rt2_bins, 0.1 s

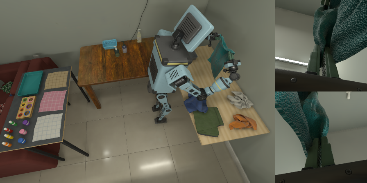R 474 -102 1336, 1 88 47, -100 2 -1, 4. L 483 89 1333, 0 -89 46, 100 0 0, 7. Base. Camera -406 -939 2207, 5 55 -83, 99 -14 -4

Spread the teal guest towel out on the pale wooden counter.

0 128 128 128 128 128 128 255 128 128 128 128 128 128 239 128 128 128
